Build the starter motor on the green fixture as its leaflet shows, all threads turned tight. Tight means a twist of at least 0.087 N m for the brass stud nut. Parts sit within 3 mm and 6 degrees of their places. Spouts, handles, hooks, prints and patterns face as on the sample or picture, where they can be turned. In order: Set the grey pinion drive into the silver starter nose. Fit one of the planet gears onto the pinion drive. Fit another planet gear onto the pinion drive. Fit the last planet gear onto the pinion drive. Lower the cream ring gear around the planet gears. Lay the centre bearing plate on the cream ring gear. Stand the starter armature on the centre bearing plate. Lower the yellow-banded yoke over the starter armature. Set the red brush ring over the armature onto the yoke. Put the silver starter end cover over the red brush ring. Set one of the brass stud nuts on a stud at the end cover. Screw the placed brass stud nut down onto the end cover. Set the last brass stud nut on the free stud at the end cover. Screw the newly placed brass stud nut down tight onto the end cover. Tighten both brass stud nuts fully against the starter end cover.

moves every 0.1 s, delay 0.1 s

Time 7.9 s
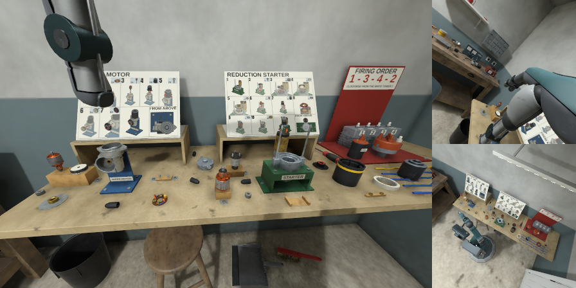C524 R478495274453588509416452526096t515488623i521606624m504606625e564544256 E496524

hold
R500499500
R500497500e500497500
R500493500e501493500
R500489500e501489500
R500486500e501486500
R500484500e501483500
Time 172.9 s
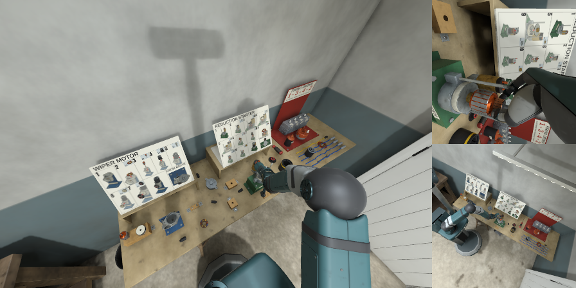C550 R579690359557571541441501581011t516530624i516566625m507545563e563571277 E562550

hold
R500501500t500511497i500489497
Rt501500500i500499500
Rt500498500i500502500
Rt501496500i501504500
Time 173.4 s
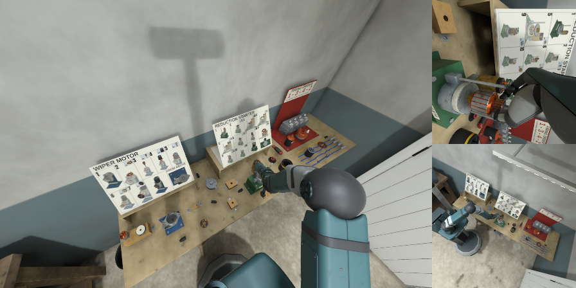C550 R579690359557571541441501581013t516528624i516567626m507545563e563571277 E562550

Rt500494500i500506500m500499503
Rt500494500m500499506
Rt499497500i499502500
Rm500500506
Rm499500506
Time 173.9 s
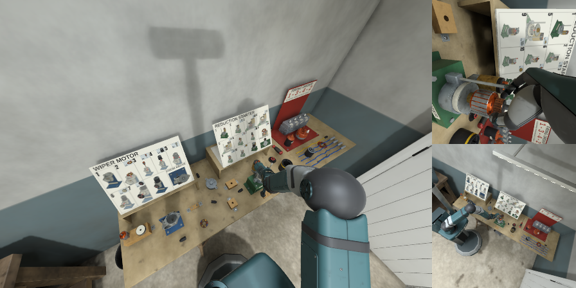C550 R579690359557571541441501581021t515522624i515572626m507544569e563571277 E562550

hold
R500496500m500500502
R500490500m500500501
R500484500
R500479499
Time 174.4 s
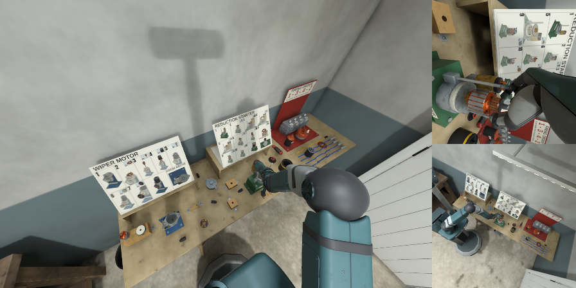C550 R579687359557571541441501581021t515522624i515572626m506543574e562569275 E562550

R500474500
R500469500
R500465500
R501463500
R501463500
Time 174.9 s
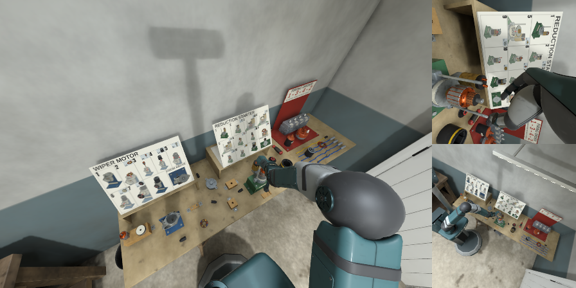C550 R578670359557571541441501581021t515522624i515572626m506543574e561558266 E562550

R501464500
R500469500
R500476500
R500485500
hold
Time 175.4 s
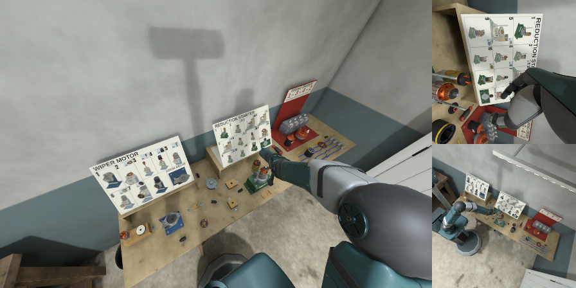C550 R578656359557571541441501581021t515522624i515572626m506543574e560550258 E562550

hold
hold
Rt500499500i500501500m500500501
Rt500492502i501510502m500501510
Rt500480502i502518502m499513534
Rt500472499i505527499m497544547
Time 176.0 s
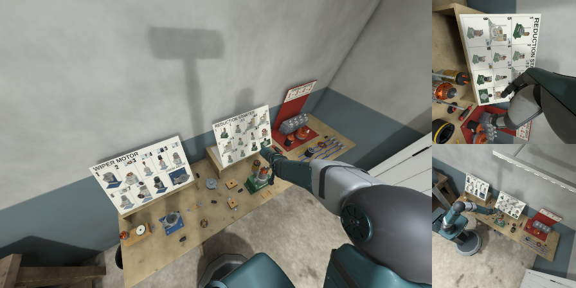C550 R578656359557571541441501581036t515513626i516583628m506544588e560550258 E562550

Rt500475497i506522497m499558538
Ri506514497m502543516
Rm502523501
Rm502511499
hold
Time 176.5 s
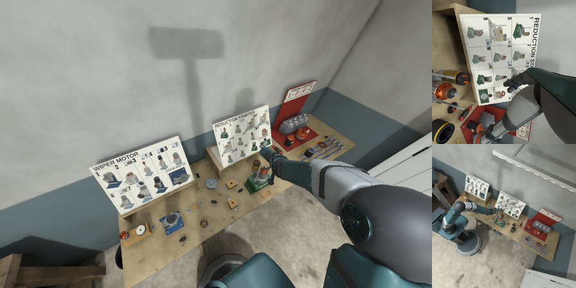C550 R578656359557571541441501581096t515488623i523605624m506603625e560550258 E562550

Rt500501500i500499500m500499500
R503502501499501501500t500504501i500495501m500495500
R507505503498503503500t500507501i500493501m500494500
R513510506497506505500t500505501i500498500m500499500
R518514509495508508500t500509502i500497501m500497501
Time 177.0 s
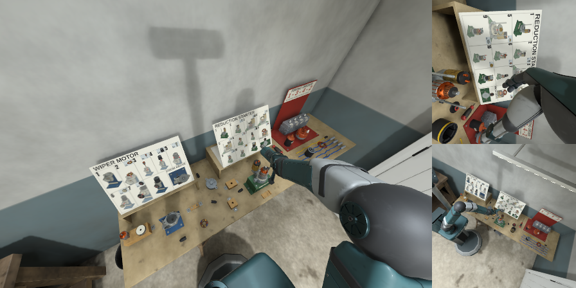C550 R581658361556574537444501583091t515494624i523599625m506601625e562552260 E562550

R522517512494511510500t500501500i501500500m500499500
R525519513494513511500t500505501i500496501m500496500
R525520513495514512500t500509501i500495501m500495500
R525519512496514512500t500498499i500500499m500499500
R524518511497514512500i500502499m500501500
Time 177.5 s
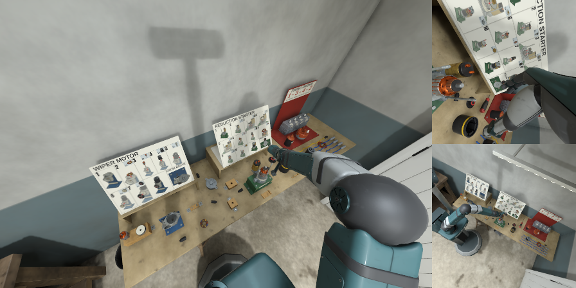C550 R593669366546587517464501593078t515502626i524595626m506596625e568561268 E562550

R524517511497515511500
R523517511498515511500
R522517510498515511500m500501500
R521517509499516511500
R522516509500516511500
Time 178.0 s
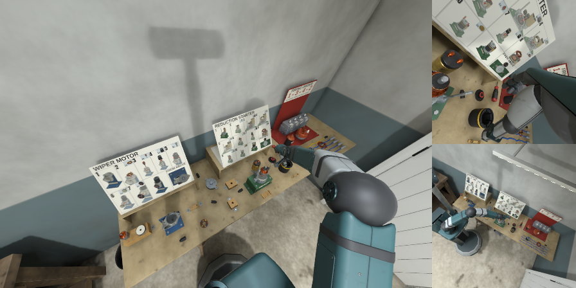C550 R604678371530596502491501600087t515496624i524598625m506598625e574572275 E562550

R522516509501516510500
R521516509501516510500
R521516508501516510500
R521517508502516510500
R521516508503515509500
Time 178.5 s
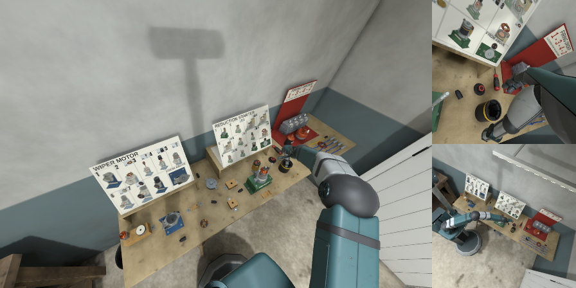C550 R614687376511599497520501598088t515496624i524598625m506598625e581585280 E562550

R519515507503514508500
R515511505503511506500
R511509503502508504500
R507505502501505503500
hold
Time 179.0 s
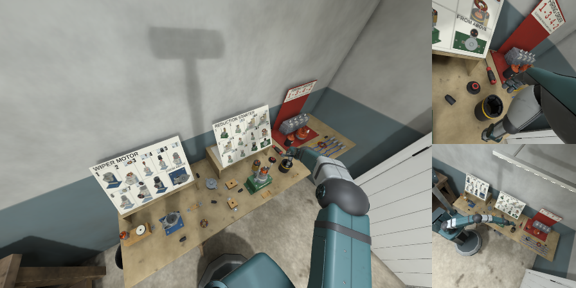C550 R620693379500600499538501593088t515496624i524598625m506598625e585593282 E562550

hold
hold
B502500500
B511500500
B526500501
B539500502
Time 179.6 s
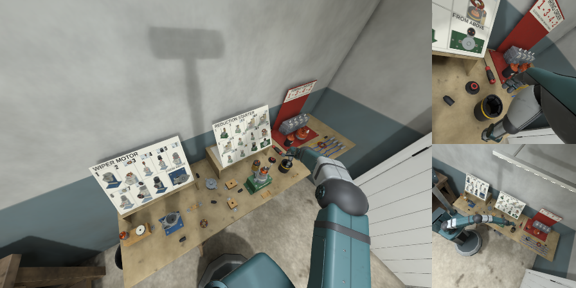C550 R621692379500600500538500592088t515496624i524598625m506598625e588593283 E562550

B542500502
B534500502
B517500501
hold
hold
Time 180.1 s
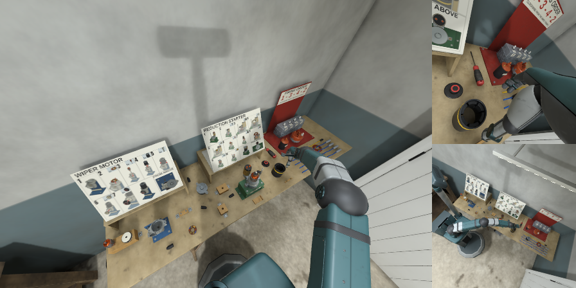C550 R620693379499600499538501592088t515496624i524598625m506598625e584593281 E562550

hold
hold
hold
hold
hold
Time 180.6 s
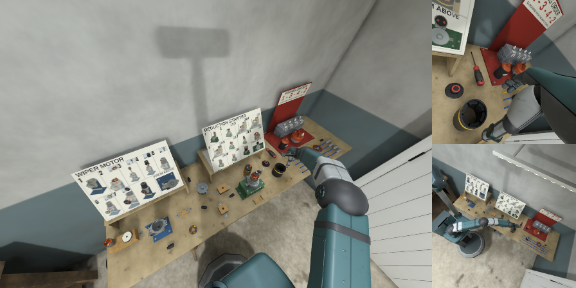C550 R621693379500600499538501592088t515496624i524598625m506598625e585593281 E562550

hold
R498506504
R496513508500499500500
R496525508
R498533505
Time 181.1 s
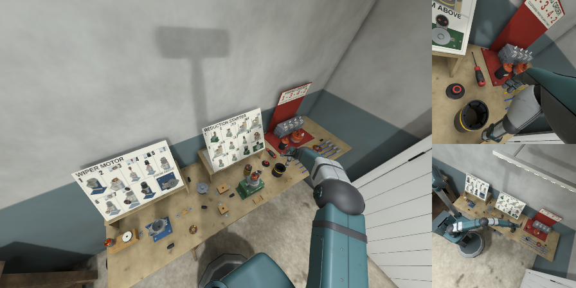C550 R620696381500600499537501593088t515496624i524598625m506598625e585599283 E562550

R500532501
R500523500501500499500
R500512500
hold
R500501500500500500500
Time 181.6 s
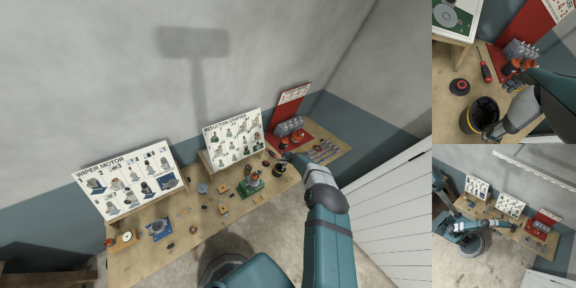C550 R619708382500600500537500593088t515496624i524598625m506598625e585608285 E562550

hold
hold
R500505499
R500511498
R499518498
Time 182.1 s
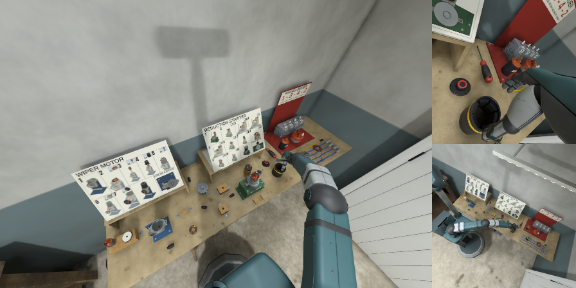C550 R619710381500600500537500593088t515496624i524598625m506598625e585609285 E562550

R499521499
R499521499
R499518498
R500514499
R500511499
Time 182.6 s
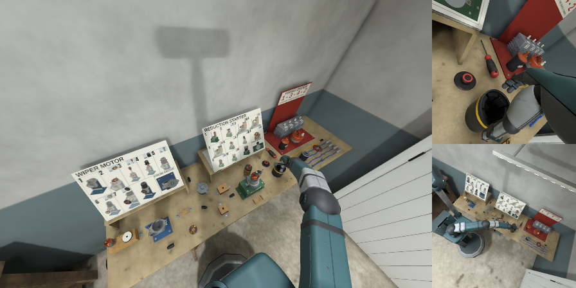C550 R619720381500600500537500593088t515496624i524598625m506598625e585617285 E562550

hold
R500502500
hold
hold
Rt500506500i500495500m500495500
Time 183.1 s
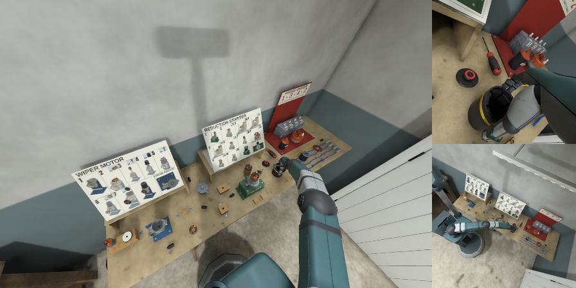C550 R619722381500600500537500593087t515496624i524598625m506598625e585619285 E562550

hold
Rt500506500i500495500m500495500
Rt500506500i500495500m500495500
Rt500506500i500495500m500495500
Rt500506500i501500500m500495500
Rt500507501i500497501m500498500
Rt501518500i499491501m500492500
Rt501529497i499485500m500487498
Rt502531496i499484499m500485498
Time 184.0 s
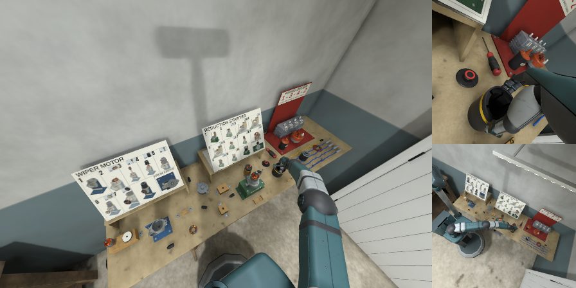C550 R619722381500600500537500593069t515507625i524590625m506591625e585619285 E562550

hold
Rm500485498
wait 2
R500493499
R500485499
R500474500
R500468500
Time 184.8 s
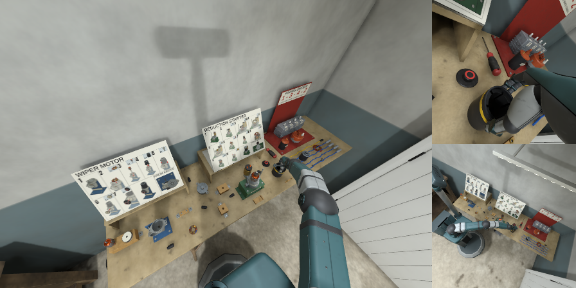C550 R619719380500600499537501593069t516507625i524590625m506591625e585614285 E562550

R500468500
R500475500
R500485500
hold
hold
